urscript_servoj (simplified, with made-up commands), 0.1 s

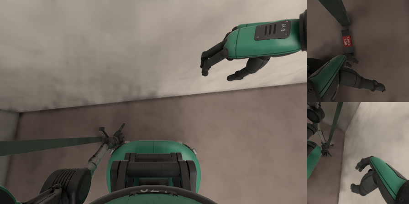R joints 78 90 -46 142 106 -57 -21, 420 -166 720, 0 0 -100, 34 94 0, 48, tips 15 15 124, 23 78 125, 7 78 125, -10 40 66, -22 39 59. L joints 19 4 1 30 45 -14 80, 283 220 80, 47 -58 -66, 32 -59 74, 96, tips 63 13 114, 21 -98 125, 6 -144 111, -13 -99 122, -20 -38 55. Torso joints 24. Base. Head 0 46. Camera 269 3 981, 27 0 -96, 0 -100 0
right: servoj([1.3695, 1.5659, -0.8009, 2.4766, 1.8493, -1.0021, -0.3704])
right: rq_move(127)
right: set_thumb([0.015, 0.015, 0.124])
right: set_index([0.023, 0.078, 0.125])
right: set_middle([0.007, 0.078, 0.125])
right: set_ring([-0.010, 0.040, 0.066])
right: set_little([-0.022, 0.039, 0.059])
left: servoj([0.3300, 0.0631, 0.0234, 0.5248, 0.7936, -0.2431, 1.3946])
left: rq_move(0)
left: set_thumb([0.063, 0.013, 0.114])
left: set_index([0.021, -0.098, 0.125])
left: set_middle([0.006, -0.144, 0.111])
left: set_ring([-0.013, -0.099, 0.122])
left: set_little([-0.020, -0.038, 0.055])
set_torso([0.024])
set_base([0.000, 0.000, 0.0000])
set_head([0.0000, 0.8002])

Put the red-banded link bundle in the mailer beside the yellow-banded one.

right: servoj([1.3678, 1.5763, -0.8025, 2.4760, 1.8591, -0.9944, -0.3829])
right: rq_move(126)
right: set_ring([-0.010, 0.039, 0.066])
right: set_little([-0.021, 0.039, 0.059])
left: servoj([0.3238, 0.0600, 0.0300, 0.5361, 0.7606, -0.2437, 1.4174])
left: set_middle([0.007, -0.147, 0.108])
left: set_ring([-0.013, -0.100, 0.122])
set_base([0.000, 0.005, 0.0007])
